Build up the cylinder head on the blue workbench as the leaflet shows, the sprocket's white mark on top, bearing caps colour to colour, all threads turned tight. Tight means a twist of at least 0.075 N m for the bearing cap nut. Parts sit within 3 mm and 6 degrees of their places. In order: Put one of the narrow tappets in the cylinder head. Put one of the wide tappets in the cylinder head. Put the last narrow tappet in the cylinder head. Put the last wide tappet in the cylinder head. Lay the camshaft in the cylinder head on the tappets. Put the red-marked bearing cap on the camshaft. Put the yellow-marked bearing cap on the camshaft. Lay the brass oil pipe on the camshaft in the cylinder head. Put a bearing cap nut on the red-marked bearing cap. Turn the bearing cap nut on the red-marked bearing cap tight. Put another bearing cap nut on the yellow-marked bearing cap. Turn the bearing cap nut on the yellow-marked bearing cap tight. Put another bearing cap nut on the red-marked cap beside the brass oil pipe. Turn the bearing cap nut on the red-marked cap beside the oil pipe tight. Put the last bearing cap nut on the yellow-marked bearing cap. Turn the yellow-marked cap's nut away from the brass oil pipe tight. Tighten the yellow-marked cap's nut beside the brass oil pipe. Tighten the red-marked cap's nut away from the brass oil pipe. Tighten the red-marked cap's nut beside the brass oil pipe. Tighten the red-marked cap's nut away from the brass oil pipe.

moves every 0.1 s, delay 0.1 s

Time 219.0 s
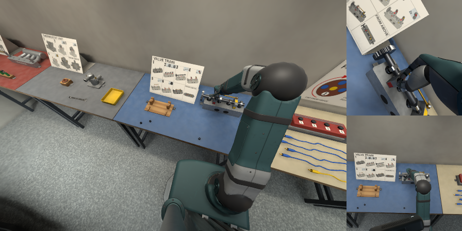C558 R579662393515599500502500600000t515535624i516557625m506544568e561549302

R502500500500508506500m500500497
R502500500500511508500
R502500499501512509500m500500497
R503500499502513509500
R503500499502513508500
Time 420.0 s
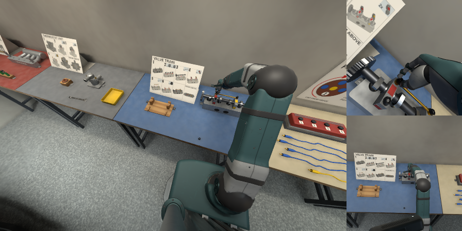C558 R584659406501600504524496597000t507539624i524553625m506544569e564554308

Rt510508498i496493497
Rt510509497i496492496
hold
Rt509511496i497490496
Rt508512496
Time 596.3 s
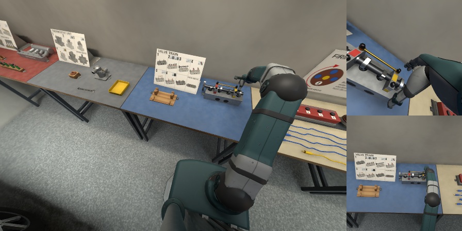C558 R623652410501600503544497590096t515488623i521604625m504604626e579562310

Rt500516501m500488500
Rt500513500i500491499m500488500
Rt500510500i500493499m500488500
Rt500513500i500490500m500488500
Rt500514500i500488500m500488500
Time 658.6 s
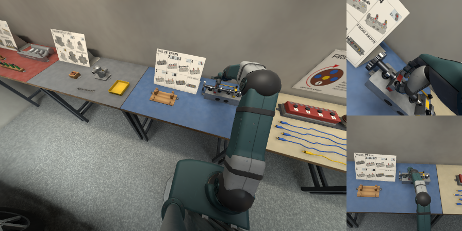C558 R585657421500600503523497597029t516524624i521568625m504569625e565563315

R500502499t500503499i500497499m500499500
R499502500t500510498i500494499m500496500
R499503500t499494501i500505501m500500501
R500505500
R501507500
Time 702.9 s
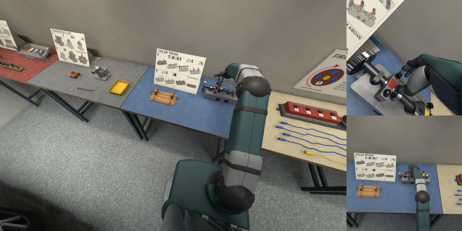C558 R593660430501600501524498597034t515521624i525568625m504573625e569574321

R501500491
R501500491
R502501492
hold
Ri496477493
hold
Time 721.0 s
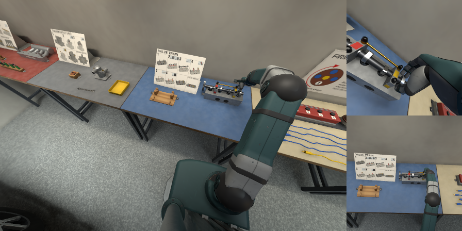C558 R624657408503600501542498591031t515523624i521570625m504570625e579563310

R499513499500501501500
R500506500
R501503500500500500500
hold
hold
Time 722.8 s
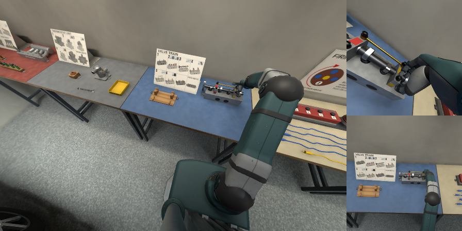C558 R624663408501600502544498590027t515523624i525560624m504570625e580565311

R500501492
R499501491499500500500
R499501490
R499501489
R500501489
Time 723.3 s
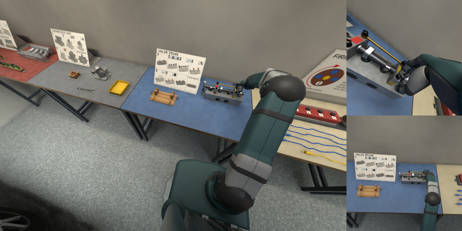C558 R624662406502600502544498590029t515524624i526565625m504570625e580564310

hold
hold
hold
R500501497t500493500i495509500m500507501
R500501501i494512500
R500497504i494512499m500505500
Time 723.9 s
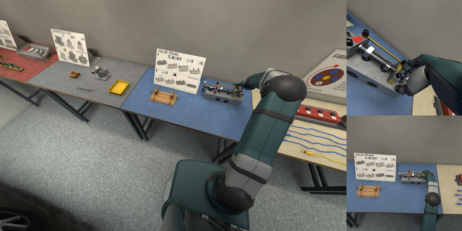C558 R624662406502600501544498590037t515520625i524571626m504574625e580564310

R500493506i497505500
R499488505i499499500
R499483501i501497500
R498478496
R497477494500500500500
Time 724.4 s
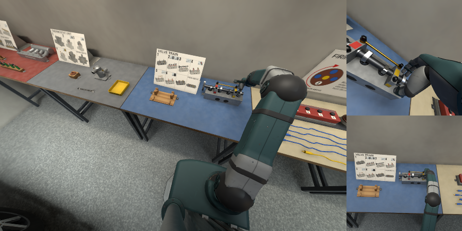C558 R624656408501600501543498590045t515517624i521577625m504576625e580563310

R498484495
hold
R500500500
hold
R499498500t500505500i500496500m500495500
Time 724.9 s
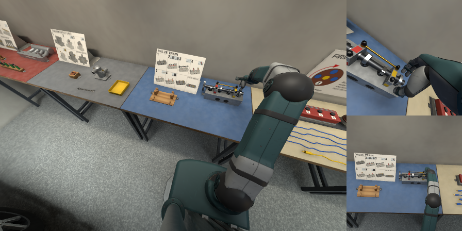C558 R623651406501600501543498590045t515517624i521577625m504576625e578559307

R498489499501500499500
R494479498503499499500t500505500i500496500m500495500
R486474495507498496500t500504500i500496500m500496500
R478474493512497494500t500504500i500496500m500497500
R473477491516497493500t500501500i499500500m500499500
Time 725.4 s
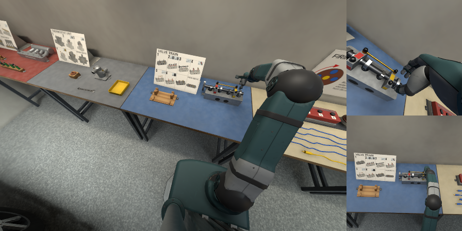C558 R619643405505599509541490591033t515523625i521571625m504570625e575554303

R470479490516496493500t500507498i500496499m500497499
R464478489513495495500t500502500i500498500m500499500
R458475488509494497500t500505499i500497500m500498500
R453474488505493499500t501510498i500494499m500497499
R451476488501493500500t500498500i500500501m500501500
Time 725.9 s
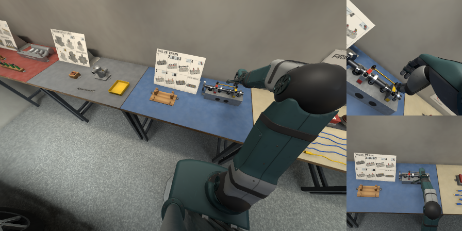C558 R601630400513594533531465588024t515528624i521567625m504567625e565541290

R451477489499492501500i500502501
R450478489498492501500
R448479488498491501500t500497501
R447481487499491501500
R446483488499490501500
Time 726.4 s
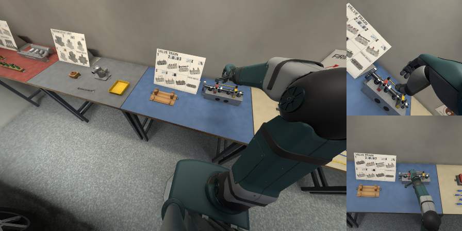C558 R575618393507594534518466592028t515525624i521568626m504568625e556534276

R446485488499490501500
R447487488499490501500
R449490488499490501500
R454493490499490500500
R460495491500492500500
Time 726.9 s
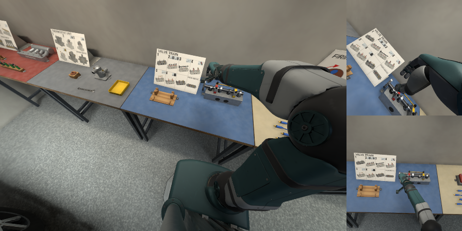C558 R549611387501594534502466594028t515525624i521568626m504568625e550531264

R468498493500494501500
R476499495500495501500
R486500497
R494500499
R498500500
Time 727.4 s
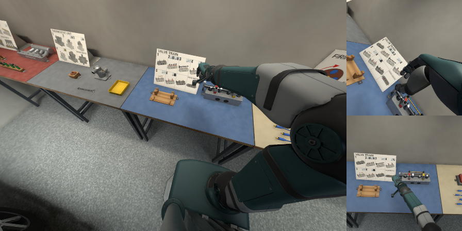C558 R537610384498594534494466594028t515525624i521568626m504568625e549531261

hold
hold
hold
hold
hold
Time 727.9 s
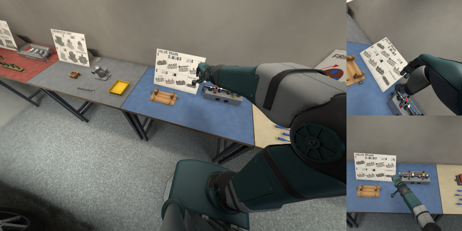C558 R537610384497594534494466594028t515525624i521568626m504568625e549531261

hold
hold
hold
hold
hold
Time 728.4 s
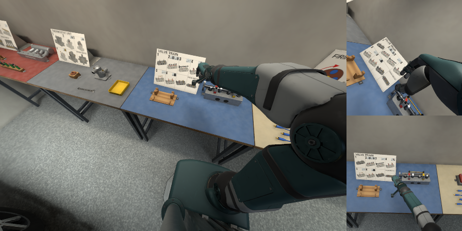C558 R537610384497594534494466594028t515525624i521568626m504568625e549531261

done
